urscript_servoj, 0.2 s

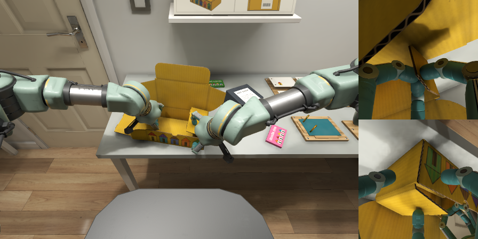R joints 97 31 -109 135 76 -91 48, 456 -76 71, 52 15 -84, -6 99 14, 67, tips 0 -40 141, 35 20 142, -39 22 140. L joints 90 32 -105 111 75 -78 9, 565 98 38, 50 -12 -86, 23 97 0, 1, tips 0 11 131, 5 -4 130, -6 -4 130. Torso joints 274. Base. Head 0 47. Camera 104 0 529, 68 0 -73, 0 -100 0
servoj([1.6866, 0.5367, -1.9036, 2.3545, 1.3241, -1.5834, 0.8439]) # right
rq_move(134) # right
set_thumb([0.000, -0.040, 0.141]) # right
set_index([0.035, 0.020, 0.142]) # right
set_middle([-0.039, 0.022, 0.140]) # right
servoj([1.5731, 0.5591, -1.8318, 1.9362, 1.3169, -1.3581, 0.1532]) # left
rq_move(254) # left
set_thumb([0.000, 0.011, 0.131]) # left
set_index([0.005, -0.004, 0.130]) # left
set_middle([-0.006, -0.004, 0.130]) # left
set_torso([0.274])
set_base([0.000, 0.000, 0.0000])
set_head([-0.0002, 0.8212])

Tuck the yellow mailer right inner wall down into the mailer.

servoj([1.6815, 0.5570, -1.8736, 2.2524, 1.4326, -1.4477, 0.6360]) # right
rq_move(147) # right
set_thumb([0.000, -0.038, 0.140]) # right
set_index([0.033, 0.019, 0.140]) # right
set_middle([-0.033, 0.020, 0.139]) # right
servoj([1.5610, 0.5562, -1.8369, 1.9300, 1.3154, -1.3506, 0.1474]) # left
rq_move(235) # left
set_thumb([0.000, -0.007, 0.116]) # left
set_index([-0.015, 0.009, 0.108]) # left
set_middle([0.015, 0.008, 0.108]) # left
set_base([0.000, 0.000, -0.0001])
set_head([-0.0015, 0.8213])
